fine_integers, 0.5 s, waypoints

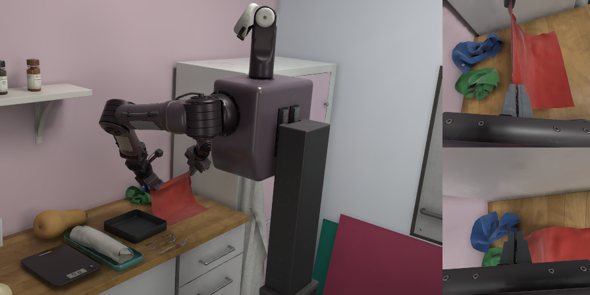R 595 -318 1022, 54 -24 -81, -84 -6 -54, 2. L 589 -100 1014, 21 -67 -71, -93 10 -36, 2. Base. Camera -739 1156 1708, 60 -75 -27, -77 -64 6
59483,-31819,102187,-19647,19835,-8476,179,58863,-9995,101391,16522,-21106,10235,177,0,0,0

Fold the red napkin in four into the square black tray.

60452,-31875,101271,-19842,19896,-8434,287,59949,-9705,100516,16296,-21341,10010,286,6,-6,-2
